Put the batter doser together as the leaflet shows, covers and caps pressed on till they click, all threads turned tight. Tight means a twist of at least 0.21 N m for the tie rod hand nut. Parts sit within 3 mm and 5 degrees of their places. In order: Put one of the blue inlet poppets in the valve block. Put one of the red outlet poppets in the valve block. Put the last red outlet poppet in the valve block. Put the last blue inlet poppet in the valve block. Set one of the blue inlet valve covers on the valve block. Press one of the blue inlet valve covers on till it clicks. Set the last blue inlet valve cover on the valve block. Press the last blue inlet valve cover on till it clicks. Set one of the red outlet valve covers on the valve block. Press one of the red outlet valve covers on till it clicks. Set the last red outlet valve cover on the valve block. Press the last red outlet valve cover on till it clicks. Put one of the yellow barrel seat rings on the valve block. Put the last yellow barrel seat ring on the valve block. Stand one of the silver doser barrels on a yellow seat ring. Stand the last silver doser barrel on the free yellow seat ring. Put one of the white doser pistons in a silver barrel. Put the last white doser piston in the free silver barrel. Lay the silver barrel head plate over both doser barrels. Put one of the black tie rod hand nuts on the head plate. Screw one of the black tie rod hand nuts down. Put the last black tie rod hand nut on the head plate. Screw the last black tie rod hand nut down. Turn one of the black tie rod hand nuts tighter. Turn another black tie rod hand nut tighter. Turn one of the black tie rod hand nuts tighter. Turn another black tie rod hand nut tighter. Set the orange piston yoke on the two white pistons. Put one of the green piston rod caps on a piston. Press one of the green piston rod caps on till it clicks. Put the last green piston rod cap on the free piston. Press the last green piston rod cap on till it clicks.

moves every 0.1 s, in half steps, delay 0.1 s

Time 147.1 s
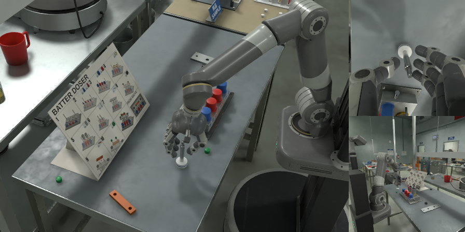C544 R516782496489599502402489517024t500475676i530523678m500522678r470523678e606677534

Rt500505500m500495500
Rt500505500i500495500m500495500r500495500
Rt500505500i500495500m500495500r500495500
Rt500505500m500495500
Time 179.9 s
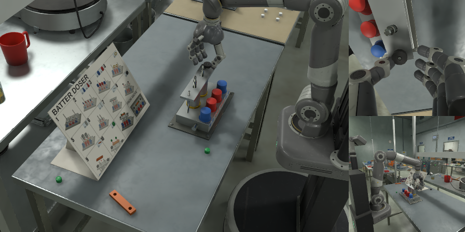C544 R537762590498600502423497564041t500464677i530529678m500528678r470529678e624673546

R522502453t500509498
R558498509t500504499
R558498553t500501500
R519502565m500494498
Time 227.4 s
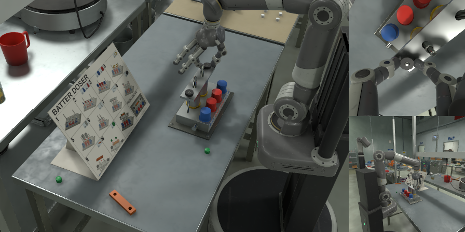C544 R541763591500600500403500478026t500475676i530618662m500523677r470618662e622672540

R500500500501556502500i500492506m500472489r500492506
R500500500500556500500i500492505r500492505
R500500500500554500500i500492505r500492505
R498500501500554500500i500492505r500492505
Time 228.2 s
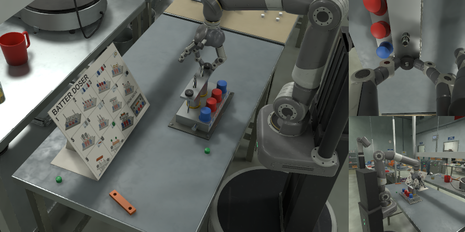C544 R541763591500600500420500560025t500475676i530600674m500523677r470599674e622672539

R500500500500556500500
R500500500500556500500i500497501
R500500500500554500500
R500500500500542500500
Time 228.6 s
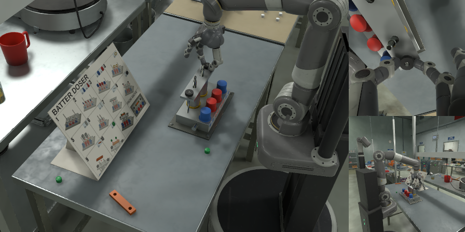C544 R541763591500600500456500590026t500475676i530595676m500523677r470594676e622672539

hold
R500500500500504500500
hold
hold
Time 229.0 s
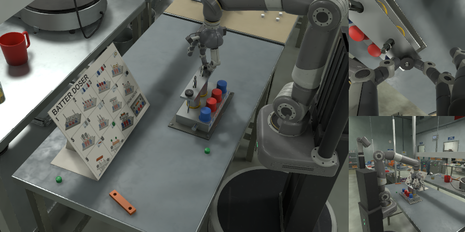C544 R541763591500600500460500592030t500473676i530595676m500525678r470594676e622672539

Rt500510497m500485495
Rt500499500m500499500
R500498500t500498500m500501500
Rt500497500m500502500
Rt500497500m500503500
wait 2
Rt500498500i500514493m500501500r500514493
Ri500517491m500501500r500517491
Ri500517490r500517490
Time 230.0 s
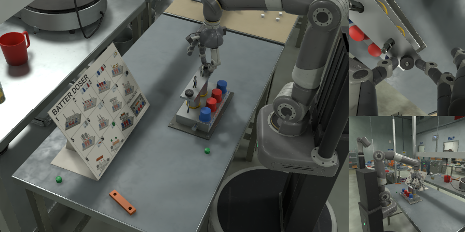C544 R541763591500600500460500592035t500470676i530604672m500528678r470604672e622672539

R500500500500486500500i500516489r500516489
R500500500500460500500i500514489r500515489
R500500500500444500500i500511491
R500500500500440500500r500506495
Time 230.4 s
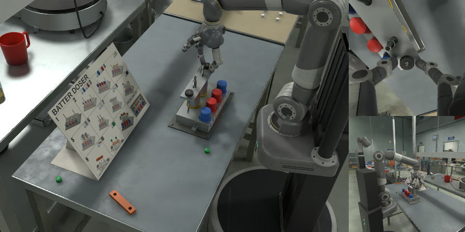C544 R541763591500600500433500574036t500469676i530622659m500529678r470623658e622672539

R500500500500438500500r500502498
R501500502500438500500i500502499
R500498500500438500500r500503497
R500498500500440500500
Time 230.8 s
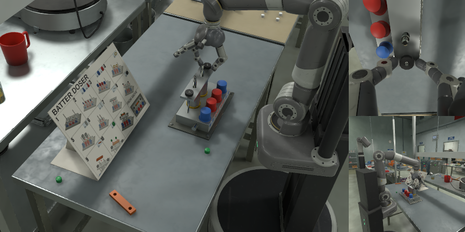C544 R541763591500600500408500540036t500469676i530626656m500529678r470622660e623672540

R500500500500440500500t500505500m500495500r500503497
R500500500500440500500e497500497
R500500500500454500500t500505500m500495500
R500500500500478500500t500505500m500495500
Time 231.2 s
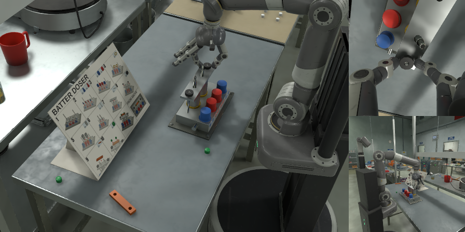C544 R541763591499600500400499498029t500472676i530625657m500525678r470621660e623672539

Rt500506498i500498501m500490497r500502498
Rt500513495i500495504m500480492r500499501
R500502500500514500500t500519492i500492507m500471487r500495504
R500502500500536500500i500492506m500472488r500492506
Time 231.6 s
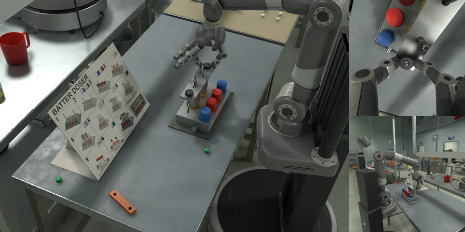C544 R541763591499600500400499500025t500474675i530621660m500523678r470619662e623672539

R500500500499550498500t500519493i500492506m500472488r500491506
R500500500499554498500i500492506r500492506
R500500500500542500500i500492505r500492505
Ri500492505r500492505
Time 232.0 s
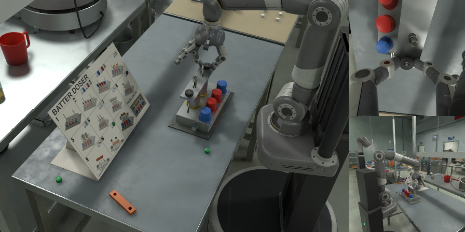C544 R541763591500600500407500537025t500475675i530610669m500523678r470608670e622672539

R500500500500504500500i500492505r500496502
Ri500492505r500495502
Ri500492505r500495502
R500500500500512500500i500494503r500494503
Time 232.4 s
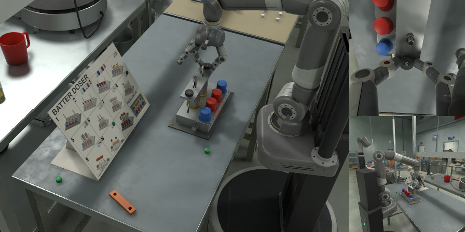C544 R541763591500600500408500538025t500475675i530600674m500523677r470601673e622672539

R500500500500534500500r500493503
R500500500500550500500
R500500500500554500500i500498501
R500500500500542500500
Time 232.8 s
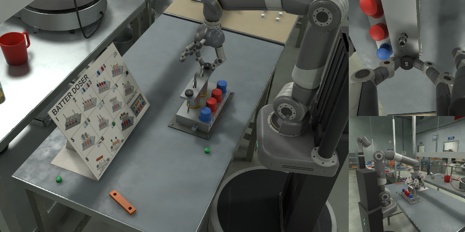C544 R541763591499600500427500568025t500475675i530598675m500523678r470595676e622672539

hold
R500500500499504498500
hold
R500500500500500500500
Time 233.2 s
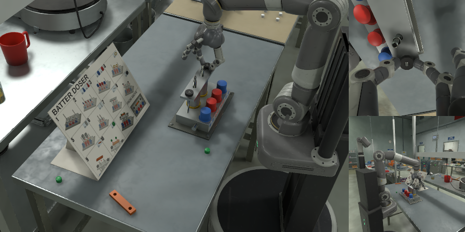C544 R541763591500600500430500572025t500475675i530596676m500523677r470595676e622672539

R500500500500512500500
R500500500500536500500
R500500500500550500500
R500500500500554500500
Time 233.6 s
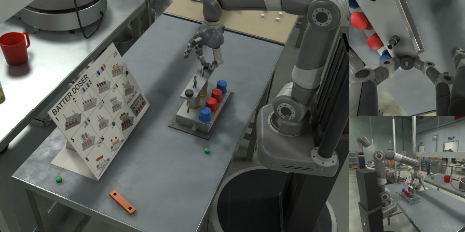C544 R541763591500600500452500588025t500475675i530596676m500523678r470595676e622672538

R500500500500542500500
R500500500500520500500
hold
hold
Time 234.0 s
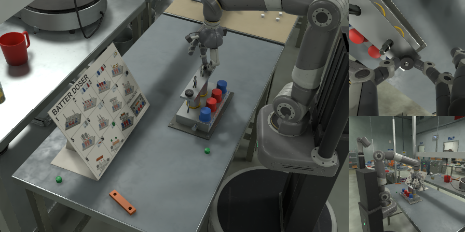C544 R541763592500600500465500594026t500474676i530595676m500523678r470595676e622672538

Rt500514496i500499500m500478492
Rt500505499m500492498
Rt500499500i500501500m500501500
R500500500t500498500i500501500m500502500
Rt500497500m500503500
Rt500497500m500503500
hold
Ri500505497r500505498
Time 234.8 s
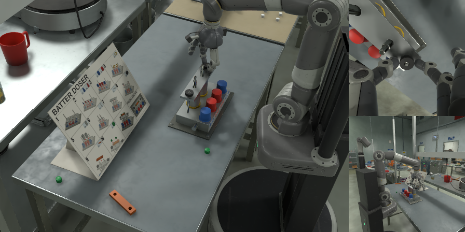C544 R541763592500600500465500594034t500470676i530597676m500527678r470595676e622672538

Rt500499500i500515491m500501500r500517491
Rt500499500i500517490m500501500r500520489
Rt500499500i500516490r500519488
R500498500i500515489m500501500r500515489
R500498500500496500500t500499500i500511491r500510492
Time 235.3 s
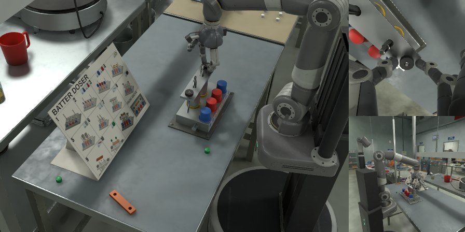C544 R541763592500600500465500594036t500470676i530614666m500528678r470616664e622672538

R500500500500472500500i500508493
R500500500500448500500r500503497
R500500500500438500500
R500500500500436500500
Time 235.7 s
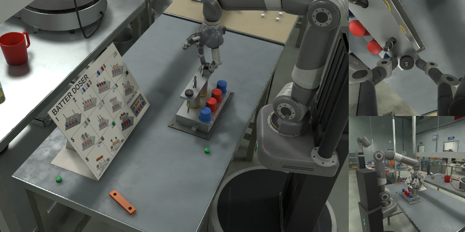C544 R541763591500600500441500581037t500469676i530624658m500529678r470623658e622672539

R500500500500436500500
R500500500500436500500
R500500500500436500500
R502500499500436500500t500504500m500496500
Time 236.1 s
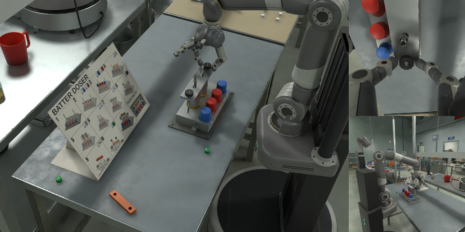C544 R541763591500600500410500543037t500469676i530624657m500529678r470624657e622672539

R502500499500436500500t500505500m500495500
R500498500500440500500t500505500m500495500
R498500501500464500500t500505500m500495500
Rt500503499m500495498
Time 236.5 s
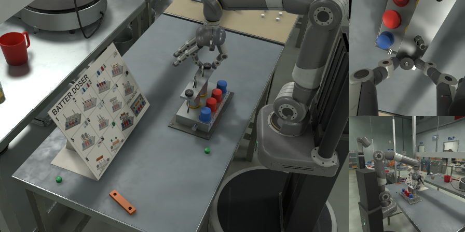C544 R541763591500600500400500498029t500473676i530624657m500525678r470624657e623672540

R500500500t500510497i500495504m500485495r500495504
R500500500500504500500t500517494i500493506m500475490r500493506
R500502500500522500500t500519493i500493506m500472488r500493506
R500500500500544500500t500520493i500492506m500471488r500492506
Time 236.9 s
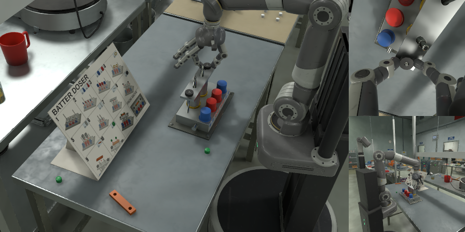C544 R541763591500600500400500500025t500474676i530620661m500523678r470620661e623672540

R500500500500552500500i500492506r500492506
R500500500500550500500i500492506r500492506
R500500500500532500500i500492505r500492505
Ri500492505r500492505
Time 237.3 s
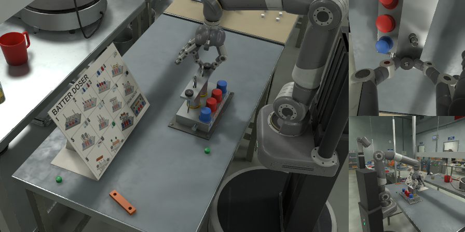C544 R541763591500600500407500536025t500475676i530610669m500523678r470610668e622672539

Ri500492505r500492505
Ri500492505r500492505
Rt500514495i500495503m500478492r500495503
Rt500505499i500501499m500492498r500501499
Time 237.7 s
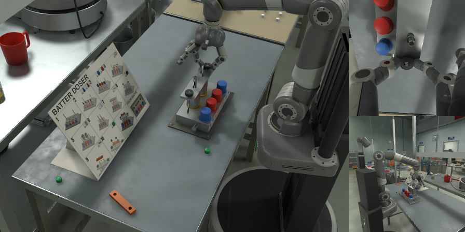C544 R541763591500600500407500536025t500475676i530602674m500523678r470602673e622672539

Rt500499500i500505497m500501500r500505497
Rt500498500m500502500
R500500500t500497500m500503500
Rt500496500m500503500
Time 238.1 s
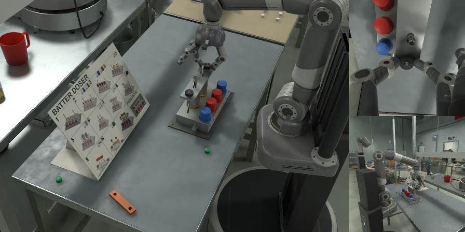C544 R541763591500600500407500536030t500473676i530605671m500525678r470605671e622672539

hold
Ri500505497m500502500r500505497
Ri500512492r500512492
Ri500514490m500501500r500514490
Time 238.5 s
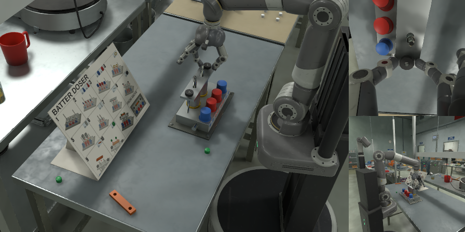C544 R541763591500600500407500537035t500469676i530608670m500528678r470608670e622672539

Ri500512491m500501500r500513490
Ri500509493r500509493
R500496500i500506495
R500482500r500503497
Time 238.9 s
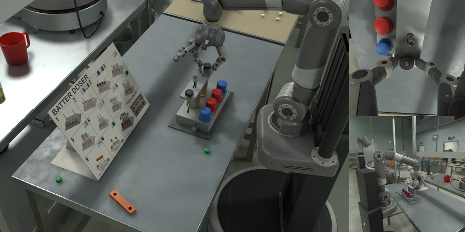C544 R541763591500600500407500537037t500469676i530622659m500529678r470622659e623672539

R499464498
R493442485500492500500i500501499
R484430470500482500500r500501499
R473438442499470498500
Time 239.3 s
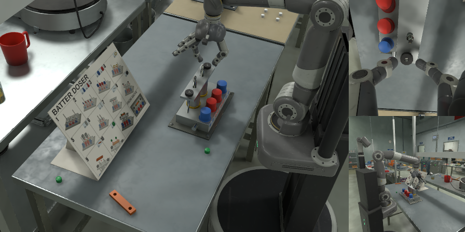C544 R540753589499600500405499533037t500469676i530624658m500529678r470624657e625672538

R464456420499462498500i500502498
R455472406500458500500i500502498
R453486403500456500500
R456502404499456498500
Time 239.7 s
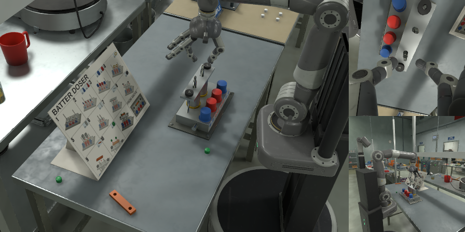C544 R532744571500600501400500503037t500469676i530623659m500529678r470625657e625672538

R458520407499456498500i500503497
R463542424498462501500i500503497
R475558445498472501500
R487556471498482501500
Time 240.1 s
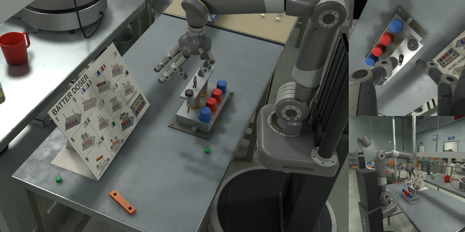C544 R523752551501600501404501470037t500469676i530623659m500529678r470625657e620672539

R495544489499488503500
R499534498
R500528500
R501522502
